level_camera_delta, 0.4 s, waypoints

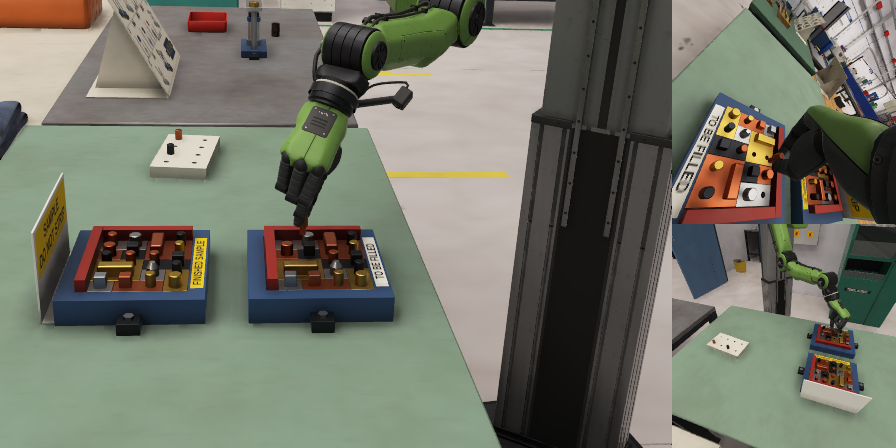R -27 458 1108, -23 97 7, -28 0 -96, 0, tips 16 36 124, 17 57 126, 6 45 63, -10 43 56. Base. Camera 558, 1 39 92, 100 -4 0

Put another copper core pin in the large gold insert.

R499500501500500500499t503514495i501485494m500500500r500500500 B499500512
